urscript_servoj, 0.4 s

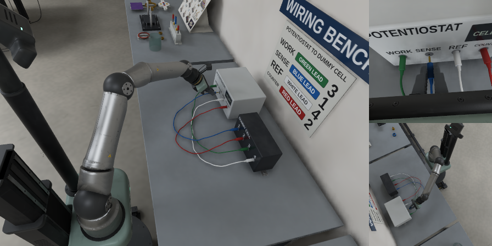R joints -69 45 -33 72 -18 37 62, 602 480 60, 72 1 -70, 1 -100 0, 11. Torso joints 365. Base. Camera 222 -343 796, 19 64 -74, 97 -22 7
servoj([-1.1958, 0.7894, -0.5720, 1.2573, -0.3163, 0.6494, 1.0824])
rq_move(229)
set_torso([0.365])
set_base([0.000, 0.000, 0.0000])

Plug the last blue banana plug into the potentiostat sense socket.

servoj([-1.1830, 0.7970, -0.5659, 1.2439, -0.3124, 0.6499, 1.0747])
rq_move(255)
